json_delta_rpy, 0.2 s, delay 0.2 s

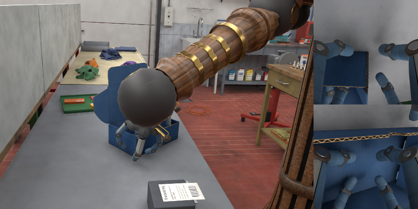R 525 97 31, 8 37 -93, 83 49 27, 62, tips 0 -40 178, 41 0 179, 0 41 179, -41 0 178. L 485 250 40, 33 -11 -94, -49 83 -27, 77, tips 0 48 178, 46 0 177, 0 -49 177, -45 0 177. Base. Camera -51 1076 558, 46 -83 -33, -86 -50 6

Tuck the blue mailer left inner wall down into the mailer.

{"right": {"position": {"x": -0.3, "y": -0.1, "z": 4.0}, "grip": 0.37, "thumb": {"thumb_x": 0.0, "thumb_y": 10.5, "thumb_z": -2.0}, "index": {"index_x": -2.9, "index_y": 0.0, "index_z": -0.5}, "middle": {"middle_x": 0.0, "middle_y": -2.9, "middle_z": -0.1}, "ring": {"ring_x": 19.5, "ring_y": 2.4, "ring_z": -2.0}}, "left": {"position": {"x": 0.0, "y": 0.0, "z": -2.3}, "grip": 0.38}}
